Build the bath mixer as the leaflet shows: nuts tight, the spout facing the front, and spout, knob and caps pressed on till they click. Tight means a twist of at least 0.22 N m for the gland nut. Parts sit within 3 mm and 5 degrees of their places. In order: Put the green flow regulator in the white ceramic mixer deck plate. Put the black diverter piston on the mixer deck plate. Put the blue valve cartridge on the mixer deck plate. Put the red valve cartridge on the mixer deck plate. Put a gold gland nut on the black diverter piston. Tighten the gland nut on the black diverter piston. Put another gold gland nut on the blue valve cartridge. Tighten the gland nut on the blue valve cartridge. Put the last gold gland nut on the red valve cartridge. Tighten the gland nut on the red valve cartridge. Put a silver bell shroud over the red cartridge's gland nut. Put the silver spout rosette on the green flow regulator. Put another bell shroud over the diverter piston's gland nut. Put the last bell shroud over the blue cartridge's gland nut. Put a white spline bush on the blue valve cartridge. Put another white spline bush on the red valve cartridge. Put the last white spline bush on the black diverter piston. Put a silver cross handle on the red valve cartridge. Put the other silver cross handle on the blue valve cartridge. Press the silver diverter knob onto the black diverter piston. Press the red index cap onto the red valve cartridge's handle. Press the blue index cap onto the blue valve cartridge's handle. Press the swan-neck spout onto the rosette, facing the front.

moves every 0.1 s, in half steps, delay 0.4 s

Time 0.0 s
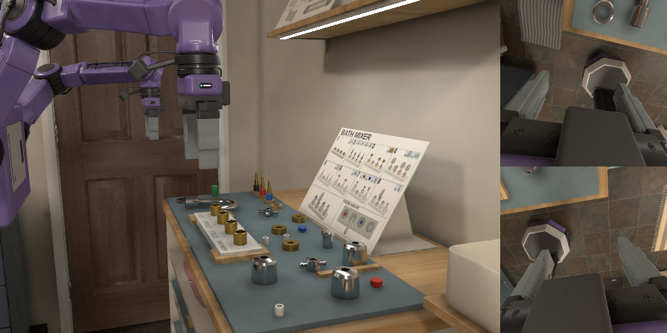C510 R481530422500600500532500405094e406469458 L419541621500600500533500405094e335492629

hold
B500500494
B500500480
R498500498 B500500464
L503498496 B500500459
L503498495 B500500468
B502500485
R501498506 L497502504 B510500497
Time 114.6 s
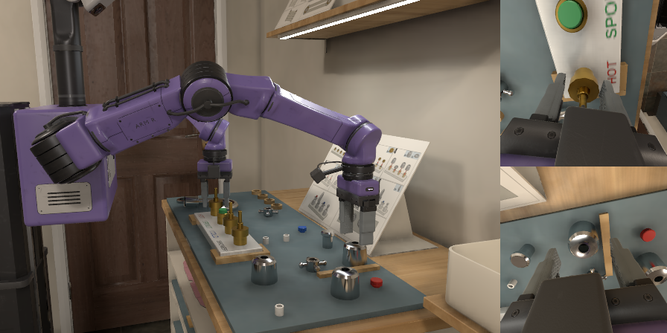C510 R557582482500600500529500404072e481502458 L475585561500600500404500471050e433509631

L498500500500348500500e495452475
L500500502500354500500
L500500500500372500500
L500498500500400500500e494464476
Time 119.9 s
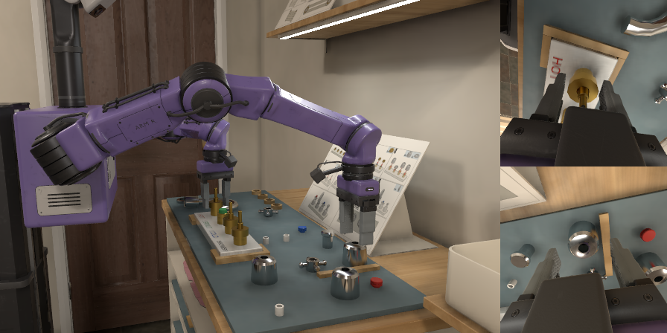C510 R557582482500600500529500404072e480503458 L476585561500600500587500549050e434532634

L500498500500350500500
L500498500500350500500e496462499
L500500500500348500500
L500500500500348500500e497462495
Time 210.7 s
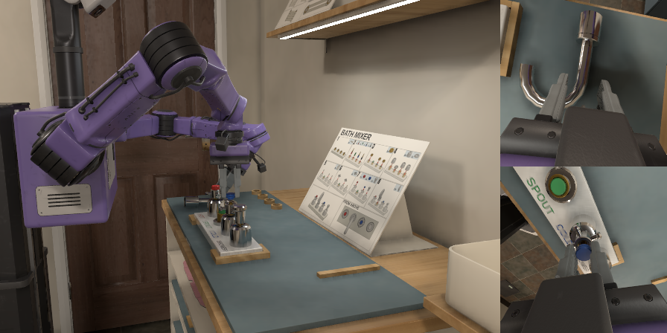C510 R488568520500600500600500503022e469488442 L475585607445582484472500596043e425531641

R500520500 L473538493
R500522500 L485522495
R500524500
R500516500
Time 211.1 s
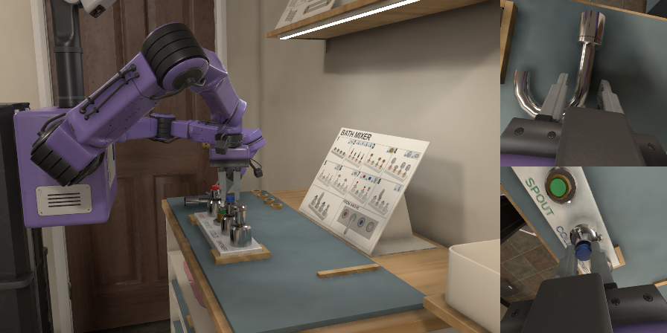C510 R488570521500600500600500504022e470488443 L470592606445582484472500596043e422534643

hold
L502500500500500500460
L502502500500500502460
L502500500500500502460
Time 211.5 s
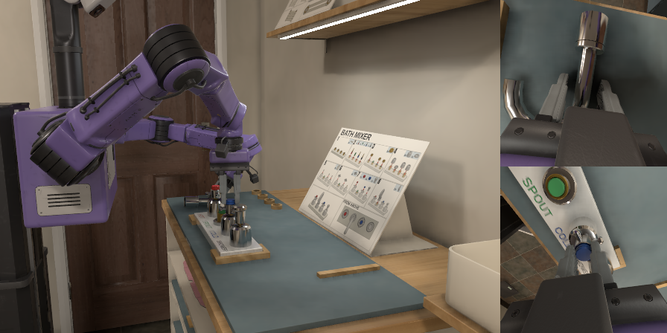C510 R488572520501600500600499503022e470489443 L468594605445582484472500596043e421536643

L502500500500500500478
L502500500500500500500
R498510500
R498506500
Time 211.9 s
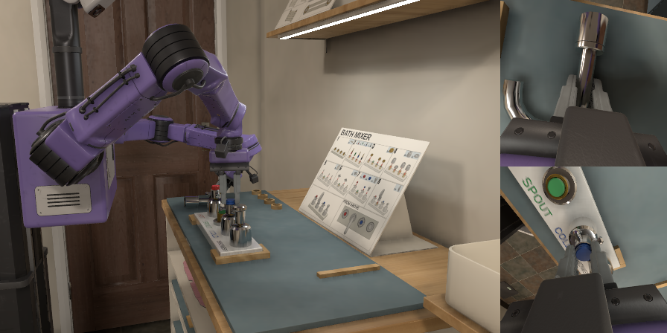C510 R488572520501600500600499503022e470489443 L468594605445582484472500596021e421536643

R498500500
R498496500
R498494502
hold
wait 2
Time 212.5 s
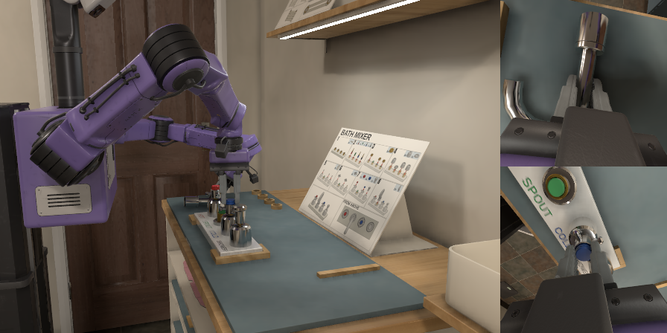C510 R488572520501600500600499503022e470489443 L468594605445582484472500596021e421536643

R498496502 L500488500
R498500502502500500512 L500470498500498500500
L501438494501488496500
L503412486502476492500
L507392475507454485500
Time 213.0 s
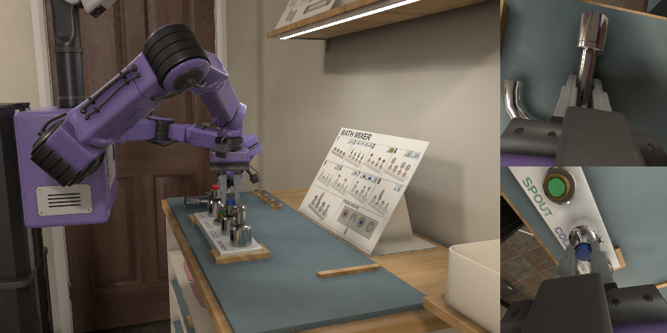C510 R488572520500600500600500503022e470488443 L468593605445582484472500596021e421536643

R500498498 L511388465510436482500
R500488498 L514396460514422478500
R501474496 L514408458517416477500
R502454480e485490475 L516422458521414478500e455476513
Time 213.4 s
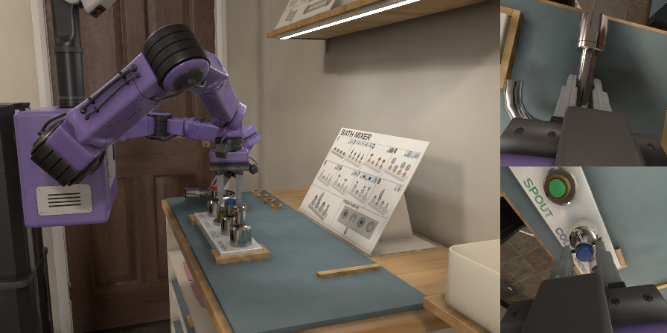C510 R487572521500600501600500504034e470489443 L469580603452585478457499590021e418530645

R505442456e477492451 L516432460522414480500e466478509
R510442416e464500415 L516440462525414485500e476478506
R513452380e453514389 L514444462527412487500
R517468354e444532373 L513448464528412491500
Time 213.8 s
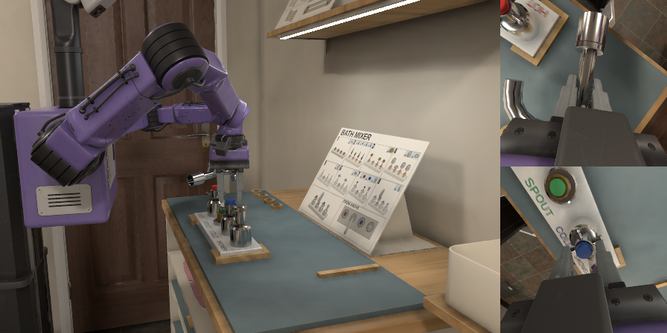C510 R488568520500600501600500504034e469488442 L471567597473592471425499566021e410523648

R517482342e438548370 L511452465530412494500
R517494340498500502500e435564373 L509456467531414498500
R519502343e433576383 L506460469530414502500
R516506356e436582400 L504462468529414506500
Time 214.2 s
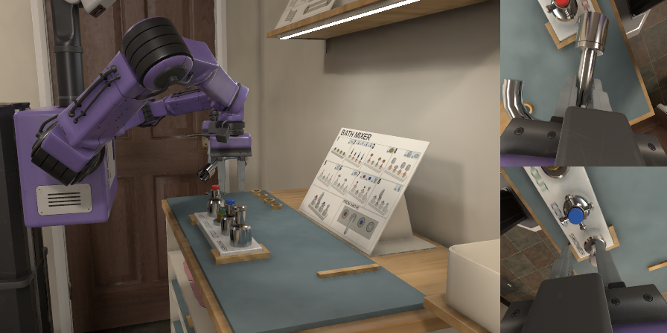C510 R490560504501600501600499503034e462489426 L474557591494597477402500522021e407519648

R515510374 L504464468529412510500
R510510406 L502466468528412514500
R507508434 L500468467527412518500
R505504464 L498470467524412521500
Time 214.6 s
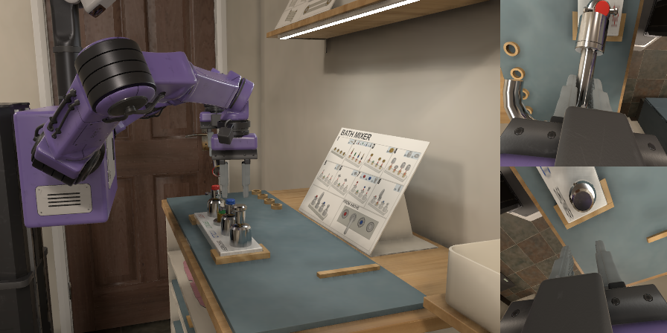C510 R493559479500600501600500503034e451500405 L475551586501600493404499474021e412510644

R502502482 L497472465522412523500e536420423
L497474463520412524500e532430423
L496476460515412525500e529440424
L496476458513412529500e525448427
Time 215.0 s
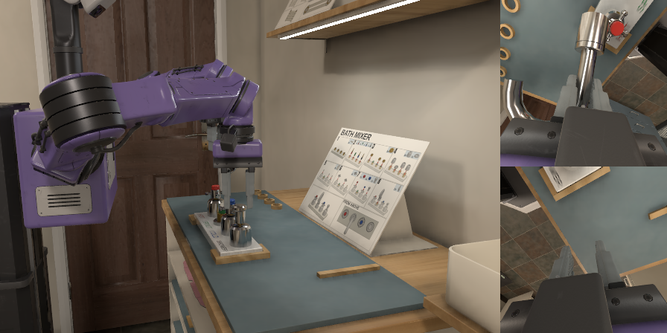C510 R494560466500600501600500503034e445509398 L475546580492599507428499431021e418495634

L496478456508412530500e521458433
L497480455504412531500e518468442
L499484453500412531500e513478456
L499484451496412530500e510488471
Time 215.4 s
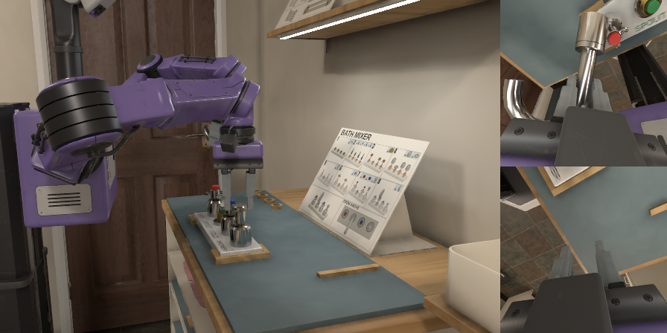C510 R495560466500600500600500503034e445510398 L474542574473596507470499405021e423485622

L500486449492414529500e505494487
L502488447488414528500e498500502
L505492446484414527500e491502515
L507496446480412527500e480504527
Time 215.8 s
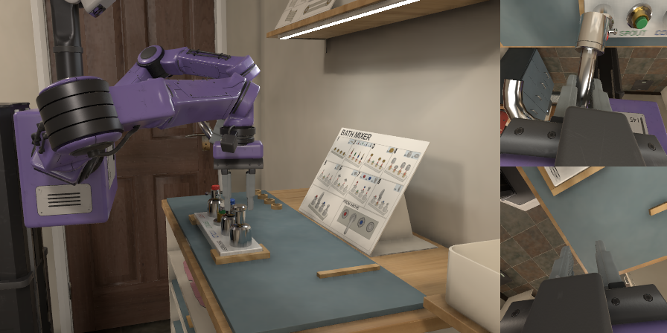C510 R495560465500600500600500503034e445510398 L474539566457590491520499402021e426480614

L510498449477412524500e470504537
L512502449476412520500e460504545
L514506450472412517500e452506548
L516514450471412513500e445506550
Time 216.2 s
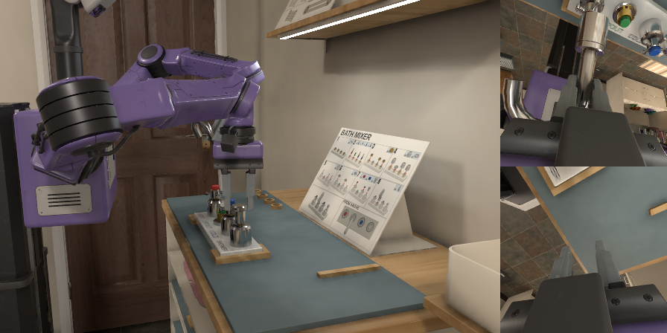C510 R495560466500600500600500503034e445509398 L475538556456580458568500427021e425480615

L518520451469412510500e441508550
L520532453468412506500e441512550
L518546459469416502500e450518549
L517566467474426499500e468530547
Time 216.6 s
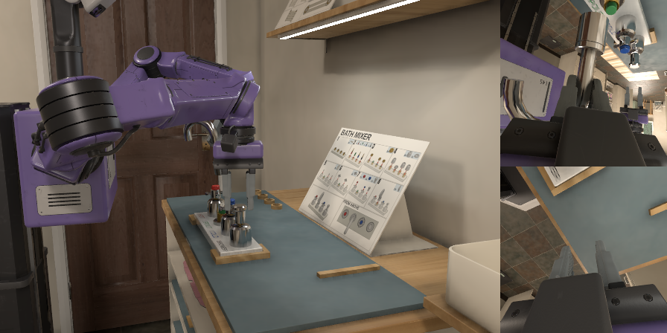C510 R495560466500600500600500503034e445510398 L478539548477568430595500469021e418481621

L513578476480440496500e491540543
L507574485488462498500e508544534
L504560493495480497500
L499536496
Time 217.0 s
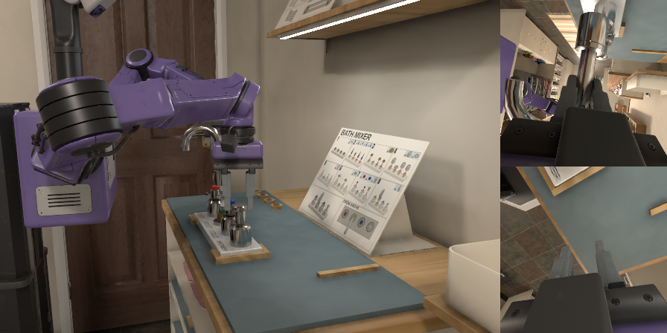C510 R495560466500600500600500503034e445510398 L481546542508556418600500510021e410483629

hold
hold
L498500500498500500500
hold
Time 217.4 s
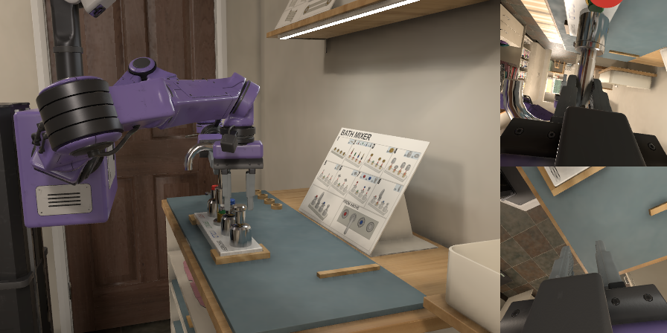C510 R495560466500600500600500503034e445510398 L482556540523552418596500527021e412489633

hold
hold
L498502500500498502500
L498508498
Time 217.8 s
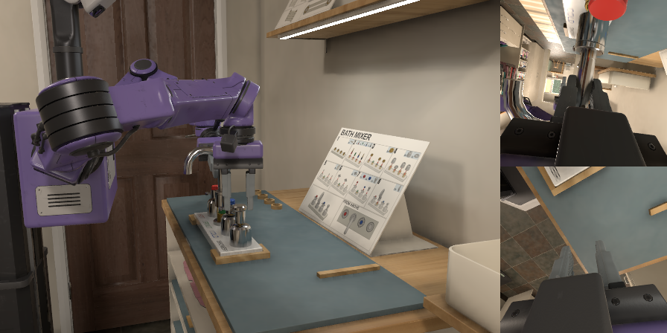C510 R495560465500600500600500503034e445510398 L482557540523551417596500527021e412490634

L500516498
L500522498
L500524500
L500524500
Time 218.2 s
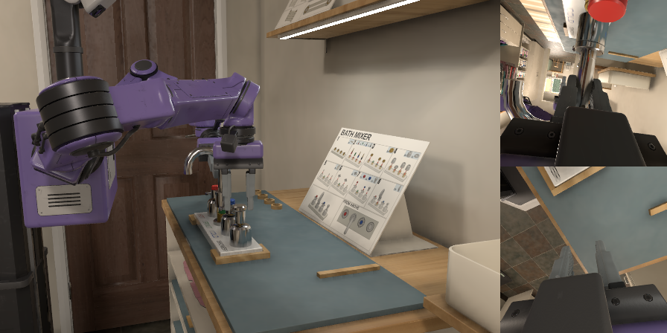C510 R495560466500600500600500503034e445510398 L482558540524551417596500528021e412490634

L498524500
L498526500
L500526500
L500524502
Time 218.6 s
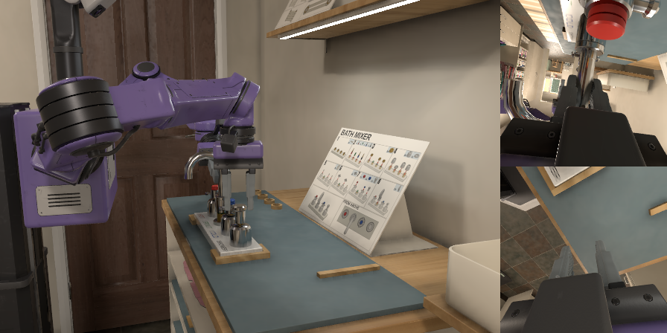C510 R495560466500600500600500503034e445510398 L482561539524551417596500528021e414492634

L500520502
L500516502
L498514500500498500500
L500514500
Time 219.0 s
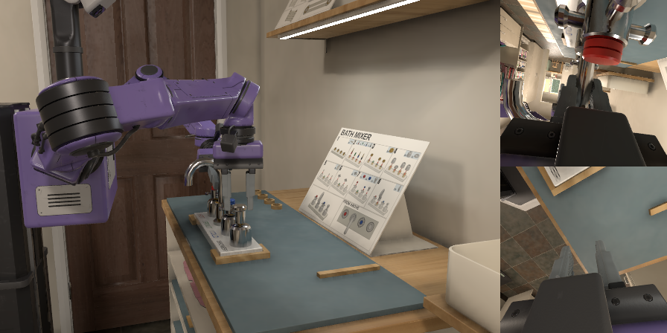C510 R495560466500600500600500503034e445510398 L482566539524551417596500528021e417495635

hold
hold
hold
L498506500
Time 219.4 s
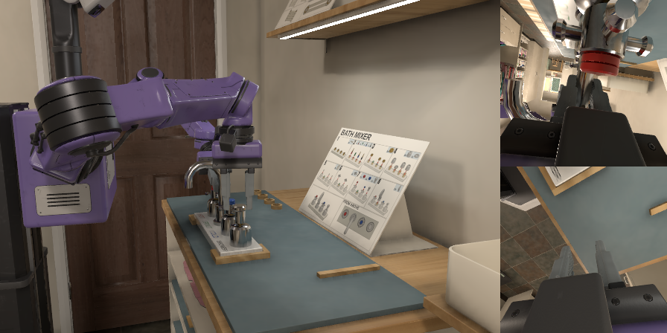C510 R494560466500600500600500503034e445510398 L482566540525550417596499528021e417497636

L498502500
L498496500
L498492500
hold
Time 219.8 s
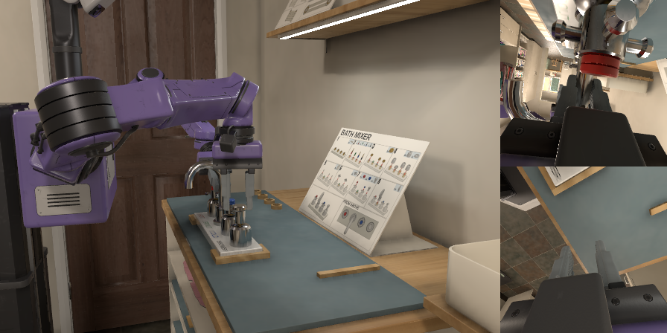C510 R494560465500600500600500503034e445510398 L482567539525550417596500529021e417497636

hold
hold
L498494500
L498496500500500500526
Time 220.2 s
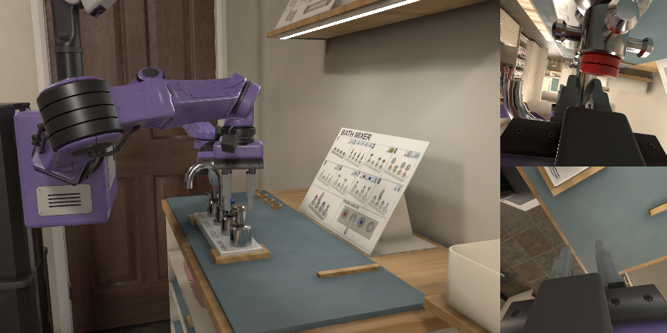C510 R495560466500600500600500503034e445510398 L482567540525551417596500529021e416496636

hold
hold
hold
hold
hold
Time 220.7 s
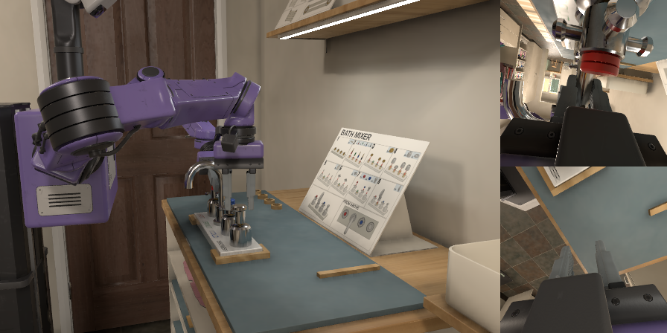C510 R495560466500600500600500503034e445509398 L482566539525551417596500528035e416495635

L500502500
hold
hold
hold
